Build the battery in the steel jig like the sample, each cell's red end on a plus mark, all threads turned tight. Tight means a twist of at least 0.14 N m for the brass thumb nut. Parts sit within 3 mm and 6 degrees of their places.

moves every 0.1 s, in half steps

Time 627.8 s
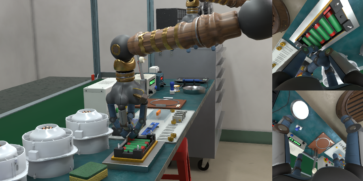C512 R573548744500600500468500405196t500390679i609500679m500609679r391500679e668489785 L489601542503600508474509404000t500485653i510501679m500525612r489500679e576510483

L503502502489500502500
L503504507487502506500
L503506507491502504500
L503506502
hold
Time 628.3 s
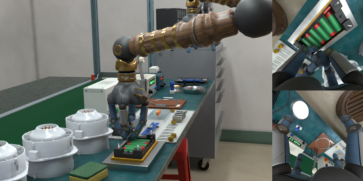C512 R573548744500600500468500405196t500390679i609500679m500609679r391500679e668489785 L490603542501600500473500404000t500484653i509501679m500525612r489500679e574509485

Li501499500r501500500
Li501498500r502500499
Lr504500498
Lt500499500i507499501r494500500
Lt500499500i507499501r493500501
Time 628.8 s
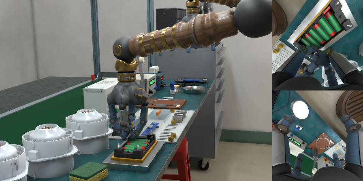C512 R573548744500600500468500405196t500390679i609500679m500609679r391500679e668489785 L490603542501600500473500404000t500485653i511500679m500525612r488500679e574509485

Li507499501r493500501
Lt500499499i507499501r497500500
Li508500502r501500499
Li508500502r503500499
Li505501503
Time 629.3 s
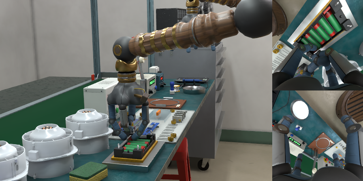C512 R573548744500600500468500405196t500390679i609500679m500609679r391500679e668489785 L490603542501600500473500404000t500485654i518500678m500525612r484500679e574509485

Li500501502
Li493500499
Li493500499
Li493500499
Li495500500
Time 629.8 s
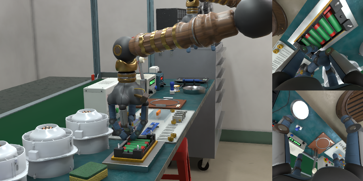C512 R573548744500600500468500405196t500390679i609500679m500609679r391500679e668489785 L490603542501600500473500404000t500485654i511500678m500525612r485500679e574509485

Li500500501
Li505500501
Li507500501
L502490501i507500501
L503474502i507500501
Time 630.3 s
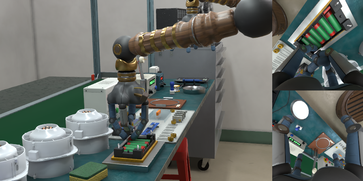C512 R572548744500600500468500405196t500390679i609500679m500609679r391500679e668489785 L490602542501600500473500404000t500486654i515500679m500525612r485500679e574509485

L510456514499492502500i503500501e493474500
L521442534499480502500i499500500e489466502
L533452561497472501500t500499499
L544478580497466501500
L549496590497464501500
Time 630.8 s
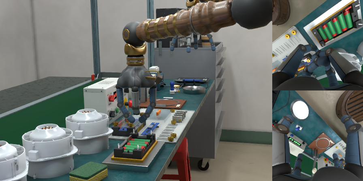C512 R573548744500600500468500405196t500390679i609500679m500609679r391500679e668489785 L496592555499600498493498400000t500486654i516500679m500525612r485500679e572504485

L549498590497464501500e471508534
L549498590497464501500e469506537
L552498590498466503500e469512542
L552498590498464503500e468516546
L550498589499464502500e467520552
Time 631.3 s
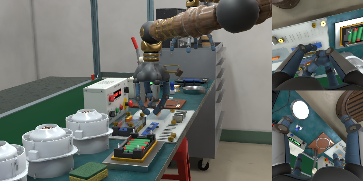C512 R573548744500600500468500405196t500390679i609500679m500609679r391500679e668489785 L510592580498600495528495404000t500486654i515500679m500525613r485500679e565506495

L549500590499464502500e464522560
L549500590498464503500e464516560
L549498588498464503500
L550498589498464503500
L550500589498464503500
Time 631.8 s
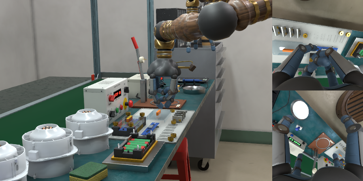C512 R573548744500600500468500405196t500390679i609500679m500609679r391500679e668489785 L523592605497600491559495420000t500486654i515500679m500525613r485500679e556512512

L550500589500464504500e470520581
L550500589500466504500e472516582
L550498589500466504500e475520588
L550498589500464504500e480522591
L549500588500464504500e485522592
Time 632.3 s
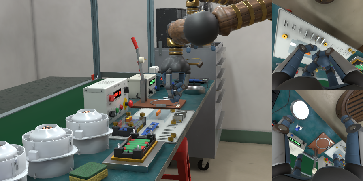C512 R573548744500600500468500405196t500390679i609500679m500609679r391500679e668489785 L537592631496599488583497445000t500486654i515500679m500525613r485500679e548517535

L545516578498466506500e492530587
L538538564498468506500e500536575
L525548539500474504500e505534548
L510546514501484503500
L504530500502492501500
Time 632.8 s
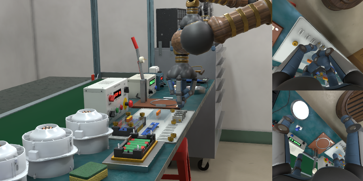C512 R573548744500600500468500405196t500390679i609500679m500609679r391500679e668489785 L545602646496599485595499470000t500486654i515500679m500525613r485500679e548525552

L502512497
hold
L501500498
hold
hold
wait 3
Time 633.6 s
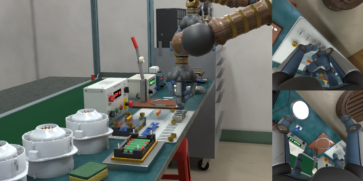C512 R573548744500600500468500405196t500390679i609500679m500609679r391500679e668489785 L545603646496599486595500470000t500486654i515500679m500525613r485500679e549527551

L500500496
hold
L500498496
hold
hold
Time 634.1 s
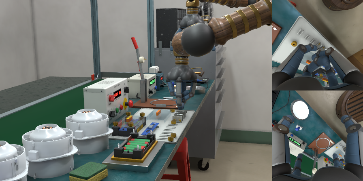C512 R573548744500600500468500405196t500390679i609500679m500609679r391500679e668489785 L545603645496599486595500470000t500486654i515500679m500525613r485500679e549527551

L502506494500498500500
L501512491
L500514493502498501500
L499512494
L501510498
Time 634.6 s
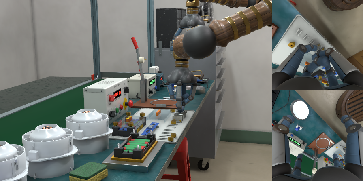C512 R573548744500600500468500405196t500390679i609500679m500609679r391500679e668489785 L545607644496599486596500471000t500486654i515500679m500525613r485500679e550529549

L502508504
L502506504
L502504501
hold
hold
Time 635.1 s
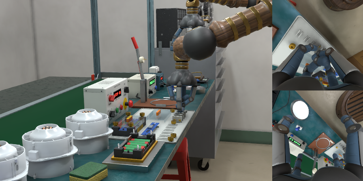C512 R573548744500600500468500405196t500390679i609500679m500609679r391500679e668489785 L545608645496599486596500471000t500486654i515500679m500525613r485500679e550530551

hold
Li493500499r505500499
hold
Li495500500r505500500
hold
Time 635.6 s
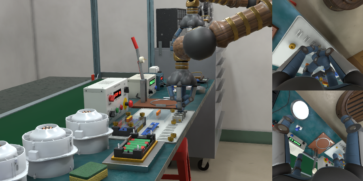C512 R573548744500600500468500405196t500390679i609500679m500609679r391500679e668489785 L545608645496599486596500471000t500486654i511500679m500525613r488500679e550530550

Li498499500r504500500
Li497499499r506500498
Li496499498r507500497
Li495499498r507500496
Li494499496r506500496
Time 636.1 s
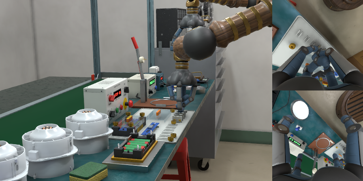C512 R573548744500600500468500405196t500390679i609500679m500609679r391500679e668489785 L545608645496599486596500471000t500486654i511500680m500525613r490500680e550530550

Li493499495r503500497
hold
hold
L501488498
L501472498e493484503
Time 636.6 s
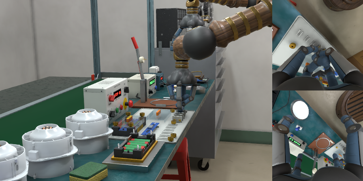C512 R573548744500600500468500405196t500390679i609500679m500609679r391500679e668489785 L545607645496599486596500471000t500486654i509499678m500525613r489500679e550529550

L500454496498506499500e489472502
L500444493499512497500e489468495
L499452490502514497500
L498466489501512498500
L498482492
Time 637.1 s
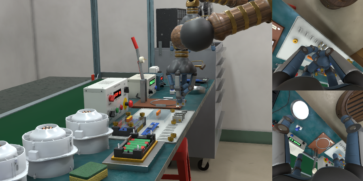C512 R573548744500600500468500405196t500390679i609500679m500609679r391500679e668489785 L544595643496599487592499462000t500486654i509499678m500525613r489500679e547522548

hold
hold
hold
L500488488499506497500
L494478475499512497500
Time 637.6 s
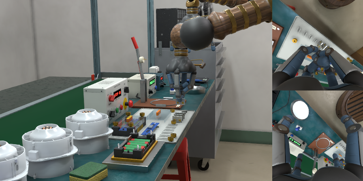C512 R573548744500600500468500405196t500390679i609500679m500609679r391500679e668489785 L544594642496599487592498460000t500486654i509499678m500525613r489500679e547521547

L484474450502520497500
L476474426503528495500e506476426
L469484410502532494500e512474413
L467494403502534494500e519480413
L466500400502534494500e526482410
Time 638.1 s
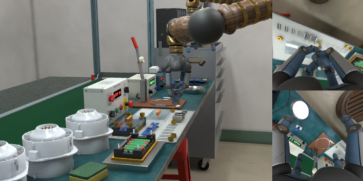C512 R573548744500600500468500405196t500390679i609500679m500609679r391500679e668489785 L536589620498599490575495434000t500486654i509499678m500525613r489500679e550515526

L466500400502534494500e529482412
L468498401502536494500e532482419
L468498401502536494500e536482421
L468498401503534495500e538478425
L467498403502534497500
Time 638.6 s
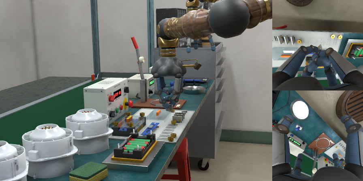C512 R573548744500600500468500405196t500390679i609500679m500609679r391500679e668489785 L527589592500600493549494413000t500486654i509499678m500525613r489500679e561510501

L467498403502536497500
L468500401502536497500
L466500400502534497500e542482444
L467498403502534497500e537478452
L467498403502536497500e537482457
